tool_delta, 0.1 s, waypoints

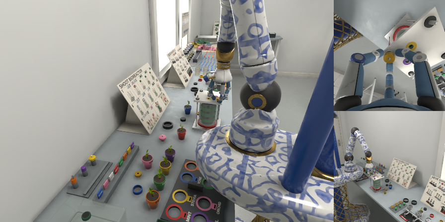R 241 405 856, 0 100 1, 4 -1 100, 31, tips 0 -23 147, 21 12 147, -20 12 147. Base. Camera 602, -1 48 88, 100 2 0

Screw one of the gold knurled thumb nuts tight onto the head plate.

R500500499500499416501t500500500i500500500m500501500 B500501500
